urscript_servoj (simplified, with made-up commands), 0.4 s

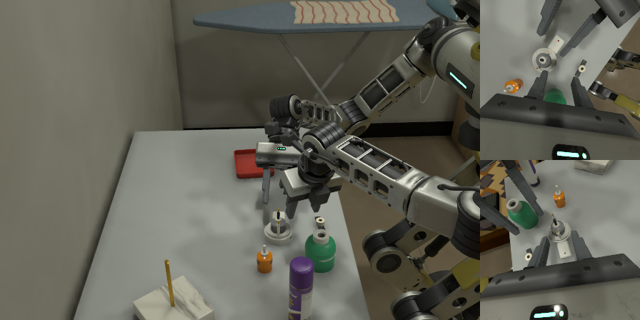R joints 40 7 -33 92 -123 78 -30, 499 60 67, 21 73 -65, 96 -27 0, 43. L joints 86 46 -85 103 94 -74 160, 460 124 87, 8 -32 -94, -97 -24 0, 46. Torso joints 227. Base. Camera 662 963 769, -8 -83 -55, -99 11 -3
right: servoj([0.6982, 0.1248, -0.5821, 1.6068, -2.1550, 1.3621, -0.5163])
right: rq_move(155)
left: servoj([1.5000, 0.8026, -1.4887, 1.8016, 1.6441, -1.2926, 2.7910])
left: rq_move(148)
set_torso([0.227])
set_base([0.000, 0.000, 0.0000])

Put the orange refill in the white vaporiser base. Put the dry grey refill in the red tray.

right: servoj([0.9729, -0.0650, -0.7483, 1.4138, -2.3787, 1.6701, -0.1375])
right: rq_move(143)
left: servoj([1.5191, 0.8045, -1.5012, 1.5311, 1.6623, -1.2753, 2.7495])
left: rq_move(136)
set_base([0.000, 0.000, 0.0002])
